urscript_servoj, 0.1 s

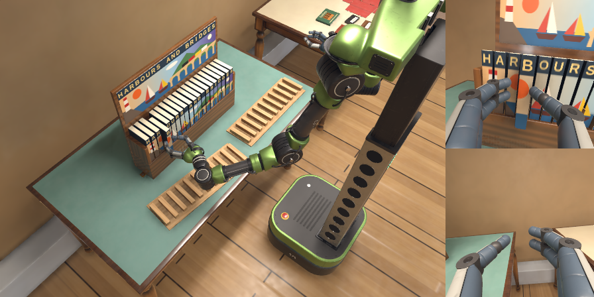R joints 56 -4 89 90 -96 -5, 498 -440 236, 100 0 0, 0 -100 0, 29, tips 0 -24 146, 12 23 147, -12 22 147. L joints 50 13 63 93 -84 -15, 597 515 212, 99 11 4, 11 -99 1, 29, tips 0 24 145, 12 -22 147, -12 -22 146. Torso joints 717. Base. Camera -188 1138 1480, 37 -46 -80, -78 -63 0
servoj([0.9809, -0.0749, 1.5602, 1.5672, -1.6743, -0.0847]) # right
rq_move(196) # right
set_thumb([0.000, -0.024, 0.146]) # right
set_index([0.012, 0.023, 0.147]) # right
set_middle([-0.012, 0.022, 0.147]) # right
servoj([0.8704, 0.2247, 1.1054, 1.6317, -1.4672, -0.2670]) # left
rq_move(196) # left
set_thumb([0.000, 0.024, 0.145]) # left
set_index([0.012, -0.022, 0.147]) # left
set_middle([-0.012, -0.022, 0.146]) # left
set_torso([0.717])
set_base([0.000, 0.000, 0.0000])

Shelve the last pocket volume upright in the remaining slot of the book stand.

servoj([0.9779, -0.0743, 1.5598, 1.5663, -1.6712, -0.0844]) # right
set_middle([-0.012, 0.023, 0.147]) # right
servoj([0.8690, 0.2612, 1.0409, 1.5992, -1.4266, -0.2588]) # left
rq_move(195) # left
set_index([0.012, -0.024, 0.147]) # left
set_base([0.000, 0.000, -0.0001])
